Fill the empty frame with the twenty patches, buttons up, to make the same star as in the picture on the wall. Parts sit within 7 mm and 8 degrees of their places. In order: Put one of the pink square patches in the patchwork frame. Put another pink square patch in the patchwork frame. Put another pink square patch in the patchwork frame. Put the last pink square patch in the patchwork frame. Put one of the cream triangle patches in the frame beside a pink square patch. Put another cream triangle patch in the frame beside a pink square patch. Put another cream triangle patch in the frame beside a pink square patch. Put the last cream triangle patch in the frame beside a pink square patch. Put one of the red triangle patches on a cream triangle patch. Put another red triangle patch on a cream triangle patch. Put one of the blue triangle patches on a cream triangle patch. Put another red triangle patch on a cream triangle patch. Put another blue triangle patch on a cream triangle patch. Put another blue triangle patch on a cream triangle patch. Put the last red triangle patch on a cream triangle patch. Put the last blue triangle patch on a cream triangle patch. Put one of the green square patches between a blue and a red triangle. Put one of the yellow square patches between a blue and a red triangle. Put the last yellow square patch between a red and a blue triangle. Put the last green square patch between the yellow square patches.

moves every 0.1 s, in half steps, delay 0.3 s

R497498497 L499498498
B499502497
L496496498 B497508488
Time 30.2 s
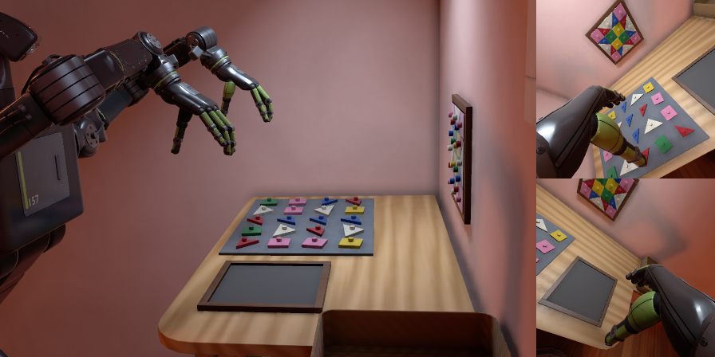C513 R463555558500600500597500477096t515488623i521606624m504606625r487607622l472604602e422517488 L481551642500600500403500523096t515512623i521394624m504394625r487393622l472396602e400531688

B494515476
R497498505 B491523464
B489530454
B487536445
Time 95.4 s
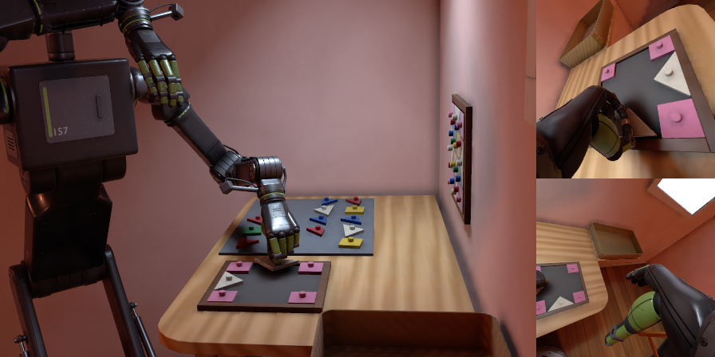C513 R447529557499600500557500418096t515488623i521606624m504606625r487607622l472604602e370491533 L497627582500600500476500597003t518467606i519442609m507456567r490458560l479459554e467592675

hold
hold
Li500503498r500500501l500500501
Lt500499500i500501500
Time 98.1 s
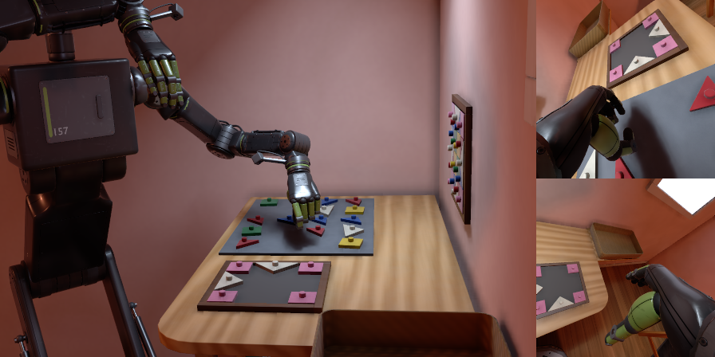C513 R447529557499600500557500418096t515488623i521606624m504606625r487607622l472604602e369491533 L513620628500600499491501600015t517474606i517432607m507457574r490460566l478461560e461576706

L534498602503510500500
L534498602503510500500
L534498602500510500500
L532498601500510500500
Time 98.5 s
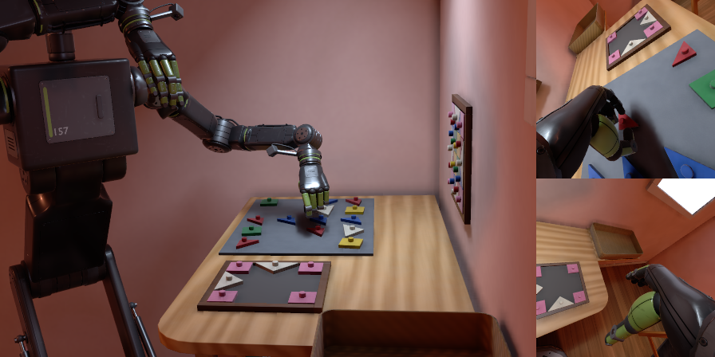C513 R447529557499600500557500418096t515488623i521606624m504606625r487607622l472604602e369491533 L521620651500600499498501600015t517474606i517432607m507457574r490460566l478461560e458572711

L531504596502510499500
L526510587503510500500
L520516567503508500500
L513518544
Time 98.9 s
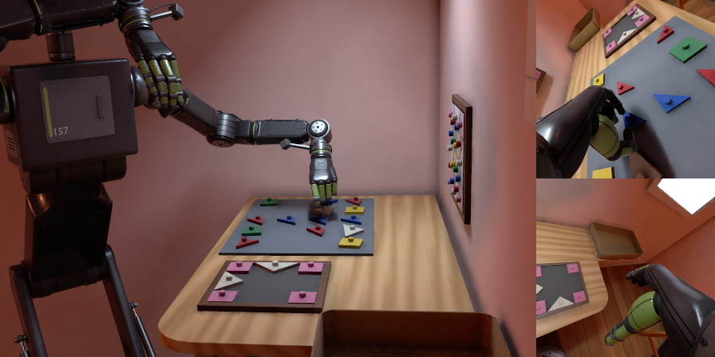C513 R447529557499600500557500418096t515488623i521606624m504606625r487607622l472604602e369491533 L529620674500600499506501600015t517474606i517432607m507457574r490460566l478461560e461568712

L505512522
hold
L497498500
hold
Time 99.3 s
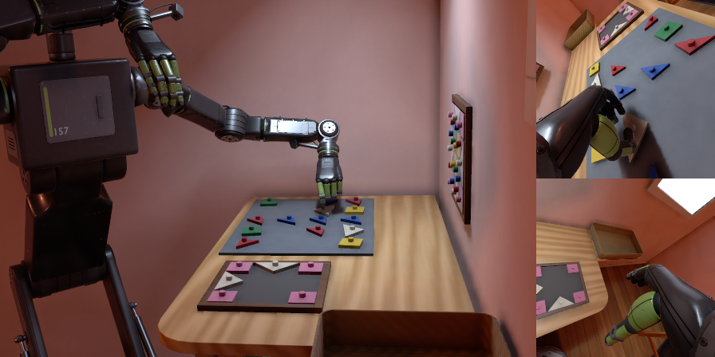C513 R447529557499600500557500418096t515488623i521606624m504606625r487607622l472604602e369491533 L535624689500600499511501599015t517474606i517432607m507457574r490460566l478461560e468565710

L497498500t500495500i500504500
L496508498i500505500
L496518498
L496516498t500498500i500505500
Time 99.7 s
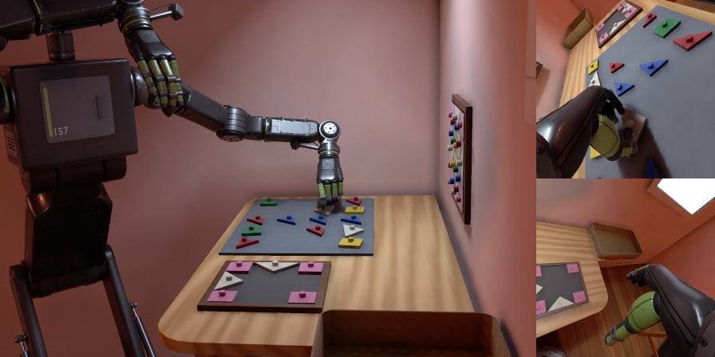C513 R447529557499600500557500418096t515488623i521606624m504606625r487607622l472604602e369491533 L535624690500600500511500599015t517474606i517433607m507457574r490460566l478461560e468565709

L497508500i500505500
L497502500t500498500i500505500
Lt500497500i500505500
Lt500496500i500505500
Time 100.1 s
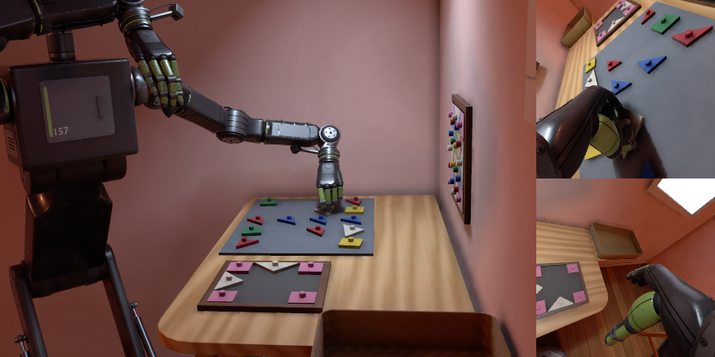C513 R447529557499600500557500418096t515488623i521606624m504606625r487607622l472604602e369491533 L535628690500600500511500599006t517469606i518439608m507457574r490460566l478461560e468566708

Lt500500499i500501499
Lt501498497i501503497m500500498r500500498l501500498
Lt501496497i501504497m500500497r500500497
L497488500t501495498m500500497l501500497
L496478498i501505498m500500497r500500497
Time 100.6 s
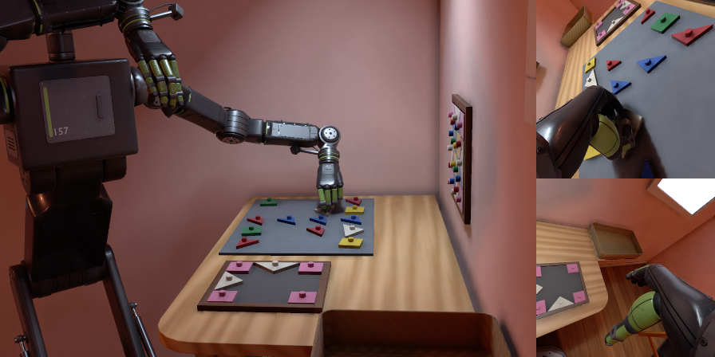C513 R447529557499600500557500418096t515488623i521606624m504606625r487607622l472604602e369491533 L535628690500600500511500599003t517467607i518442609m507457574r490460566l478461560e468566708

L496468485m500500497r500500497l501500497
L493460470m500500497r500500497
L489462444
L487470422500498500500m500500497r500500497l500500498e493504504
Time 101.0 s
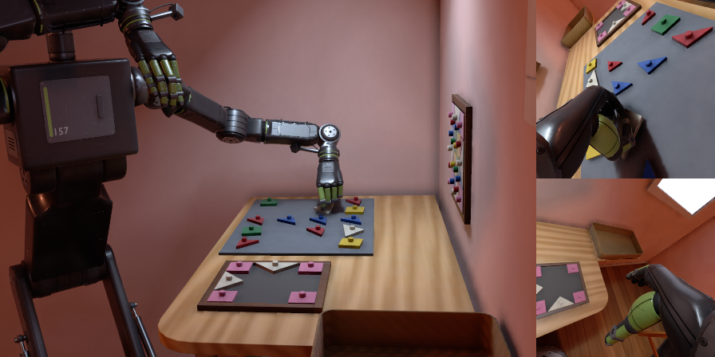C513 R447529557499600500557500418096t515488623i521606624m504606625r487607622l472604602e369491533 L535626690500600500511500599002t518466606i519442608m507456570r490460563l479461557e468565709

L486480405e496506498
L483488399m500500497r500499497l500500498e501510492
L484492396497498500500e507512486
L482496395497496500500
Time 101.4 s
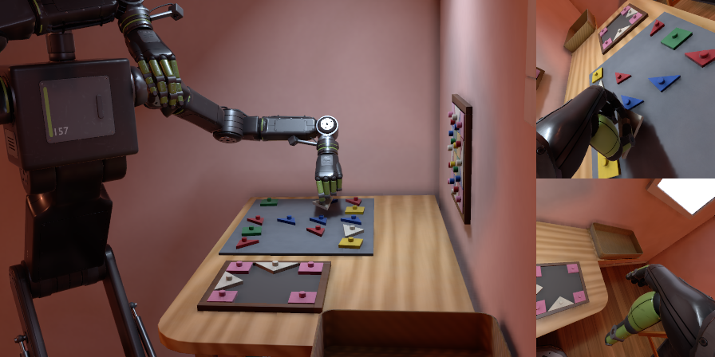C513 R447529557499600500557500418096t515488623i521606624m504606625r487607622l472604602e369491533 L533619678500600501510499599002t518466606i519442608m507456567r491460560l479461554e465566711

L482496395m500499498r499499499l500499499
L484496396499498498500
L484496396499498498500
L484496396500498500500r500499499l500499499
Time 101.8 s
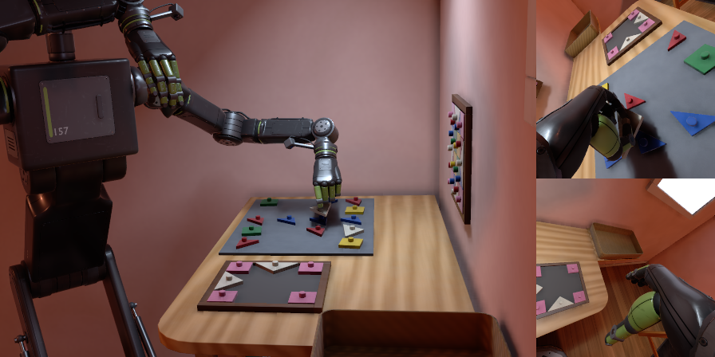C513 R447529557499600500557500418096t515488623i521606624m504606625r487607622l472604602e369491533 L529618655500600500509500600002t518466606i519442608m507456564r491459557l479461552e467568708

L484496396499496498500
L484498396
L482496395
L482496395500498500500
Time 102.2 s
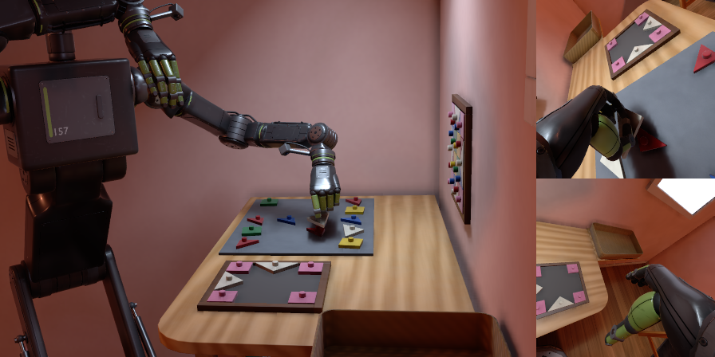C513 R447529557499600500557500418096t515488623i521606624m504606625r487607622l472604602e369491533 L526618632500600501507499600003t518466606i519442608m507455563r490458556l479459551e473569702

L482496395
L484496396499498498500
L482496398
L481498396497498500500
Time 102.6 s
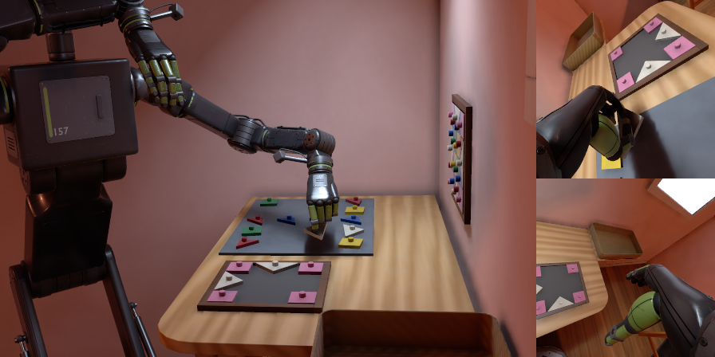C513 R447529557499600500557500418096t515488623i521606624m504606625r487607622l472604602e369491533 L522618609500600501505499600003t518466606i519442608m507455563r490458556l478459551e480571690

L481496396499496498500
L481496396
L483500402499498498500
L484506412
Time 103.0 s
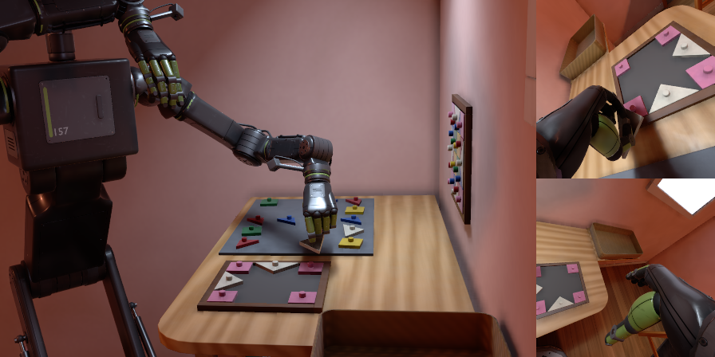C513 R447529557499600500557500418096t515488623i521606624m504606625r487607622l472604602e369491533 L519618586499600500504500600003t518466606i519442608m507455563r490458556l478459551e483577673

L486514433
L490520457
L493520480499498498500t500497499r500499500l500499500
L496518495
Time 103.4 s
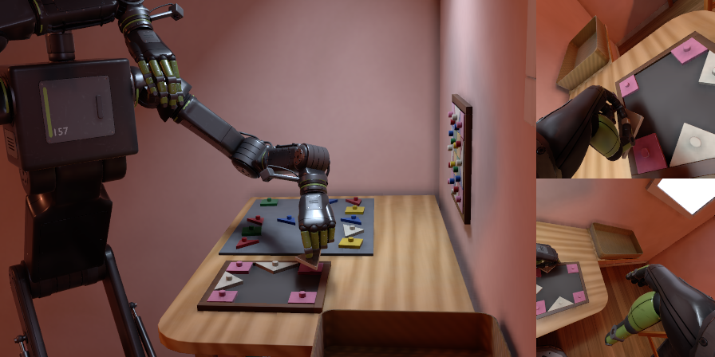C513 R447529557499600500557500418096t515488623i521606624m504606625r487607622l472604602e370491533 L516619564500600501502499600003t518466606i519442608m507455563r490458556l478459551e484580653

hold
L498502501
hold
hold
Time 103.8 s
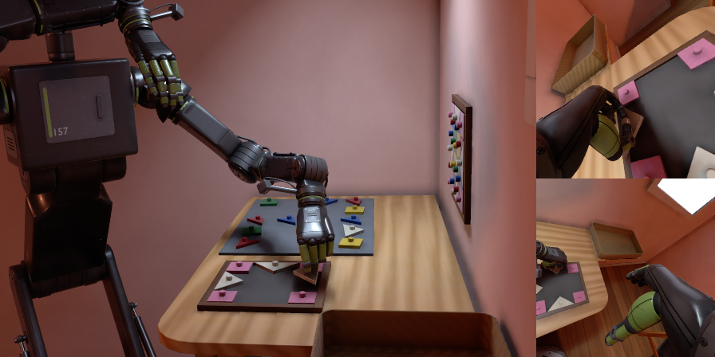C513 R447529557499600500557500418096t515488623i521606624m504606625r487607622l472604602e370491533 L515624558500600500501500600003t518466606i519442608m507455563r490457556l478458551e482581647

hold
L497500503500502500500
L498506504
L498508504500502500500
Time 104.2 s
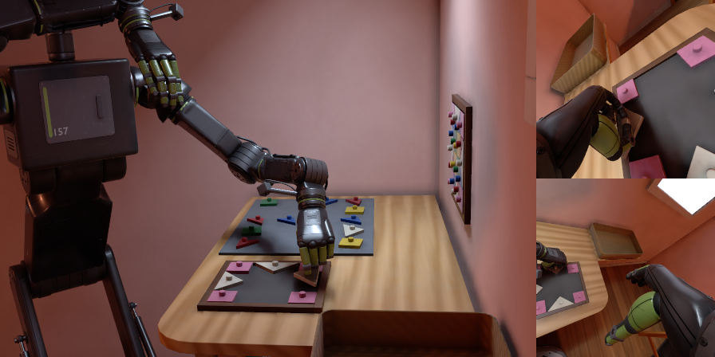C513 R447529557499600500557500418096t515488623i521606624m504606625r487607622l472604602e370491533 L515624558500600500501500600003t518466606i519442608m507455563r490457556l478458551e482582647

L496508501
L497508500
L500508500
L500506500
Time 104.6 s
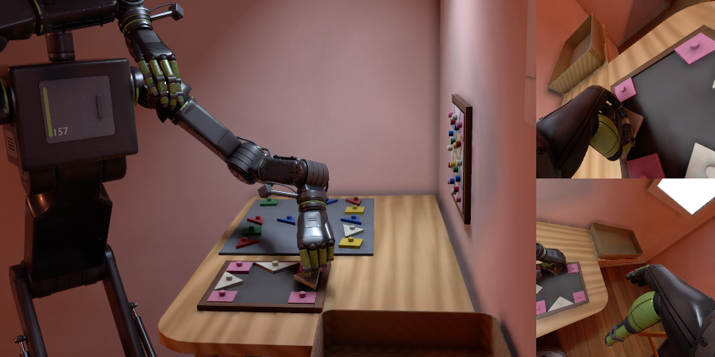C513 R447529557499600500557500418096t515488623i521606624m504606625r487607622l472604602e370491533 L515626558500600500502500600003t518466606i519442608m507455563r490457556l478458551e482582648

L499506498
L499504498
hold
hold
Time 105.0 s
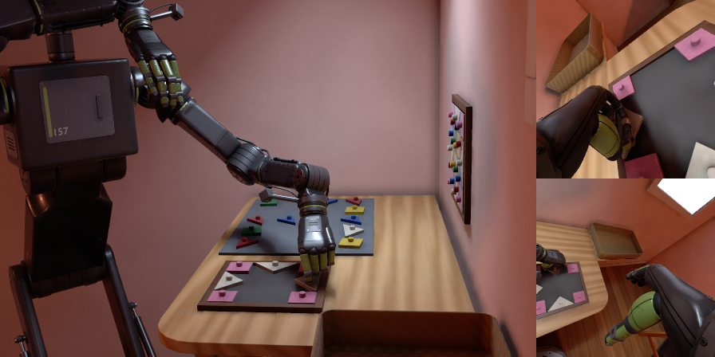C513 R447529557499600500557500418096t515488623i521606624m504606625r487607622l472604602e370491533 L515628558500600500502500600003t518466606i519442608m507455563r490457556l478458551e481582647

Lt500498499i501503498
Lt500499500i500501500
Lt500502500i500498500
Lt500504500i499496500
L498496501t500507500i499491499m500500502r500501501l500501501
Lt499507501i498491500m500501506r500500503
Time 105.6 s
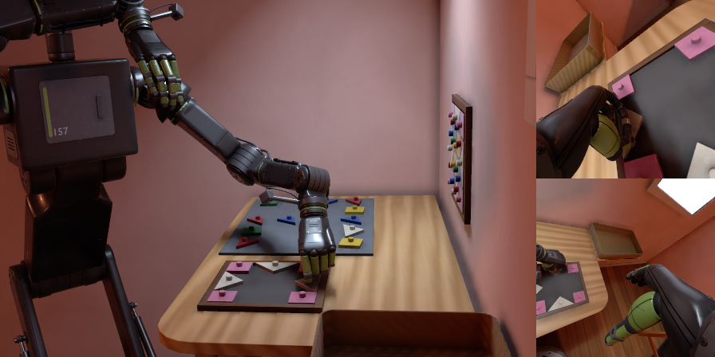C513 R447529557499600500557500418096t515488623i521606624m504606625r487607622l472604602e370491533 L516629558500600500502500600003t518467607i519442608m507455563r490457556l478458551e481582647

Lt499503500i499495500r500501504l500501504
Lm500500506r500503504l501502506
L497494500m500500506r500502506
L497486500l500500503
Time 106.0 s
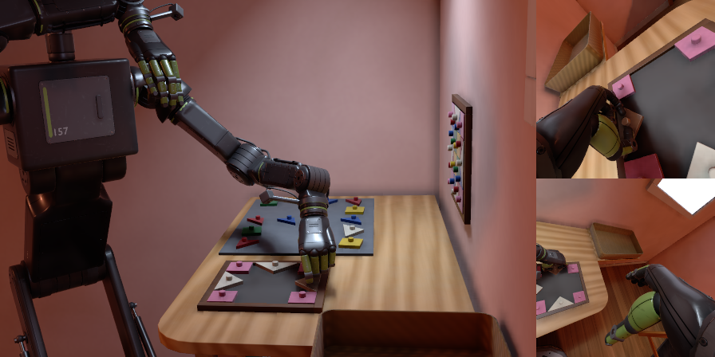C513 R447529557499600500557500418096t515488623i521606624m504606625r487607622l472604602e370491533 L516629558500600500502500600014t518474607i518434608m507456565r490458557l478459552e481582647

L500476506l500500502
L507468520m500500501r500500502
L513466541500502500500
L524472563500504500500l501500501
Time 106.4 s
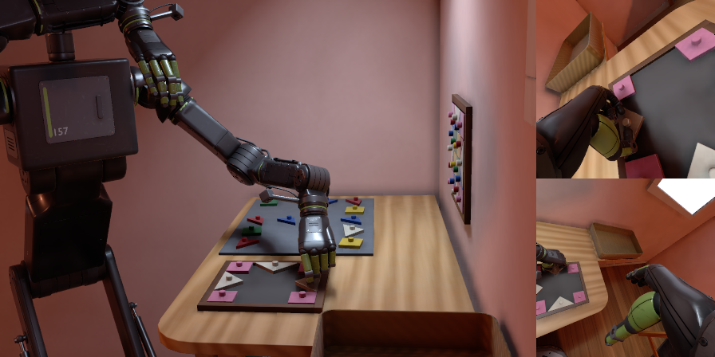C513 R447529557499600500557500418096t515488623i521606624m504606625r487607622l472604602e370491533 L516628558500600500502500600015t517474607i517433608m507456573r490460564l478460557e481582647

L531480584500504500500
L537486594500504500500
L538492598501506502500
L538496598501506502500
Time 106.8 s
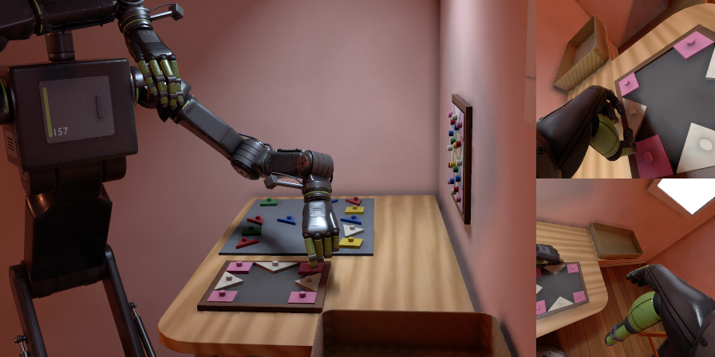C513 R447529557499600500557500418096t515488623i521606624m504606625r487607622l472604602e370491533 L519622566500600500504500600015t517474607i517433608m507456574r490460565l478461559e484580654

L538498598500504500500
L537498600500504500500
L537498600500506500500
L540498600
